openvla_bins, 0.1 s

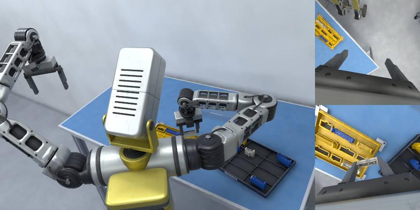R 144 117 1236, 15 70 70, 98 -19 -2, 58. L -411 -64 1062, 17 80 57, -99 15 8, 110. Base. Camera 927, -17 -80 -57

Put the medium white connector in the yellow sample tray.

112 128 136 135 158 149 112 128 128 128 128 128 128 255 128 128 128
